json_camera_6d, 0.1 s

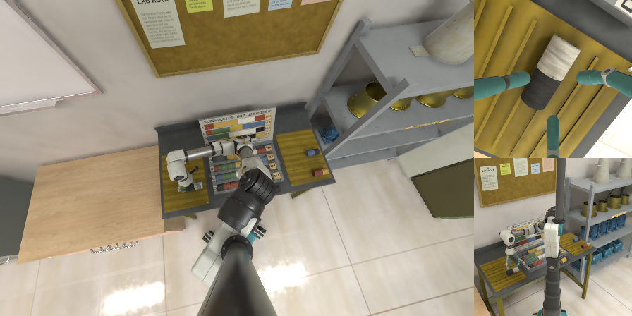R -281 171 1112, 0 37 93, 20 91 -37, 60, tips 0 -36 199, 32 18 200, -32 18 200. Base. Head -57 68. Camera 1183, 0 -37 -93
{"arm": {"position": [-0.281, 0.171, 1.112], "rotation": [0.980, -0.186, 0.072, 0.199, 0.909, -0.366], "gripper": 0.060, "thumb": [0.000, -0.036, 0.199], "index": [0.032, 0.018, 0.200], "middle": [-0.032, 0.018, 0.200]}, "base": [0.000, 0.000, 0.000], "head": [-0.992, 1.185]}

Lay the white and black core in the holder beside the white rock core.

{"arm": {"position": [-0.281, 0.173, 1.115], "rotation": [0.980, -0.185, 0.073, 0.199, 0.909, -0.366], "gripper": 0.062, "thumb": [0.000, -0.039, 0.199], "index": [0.034, 0.019, 0.200], "middle": [-0.033, 0.019, 0.200]}, "base": [0.000, 0.000, 0.000], "head": [-0.991, 1.185]}
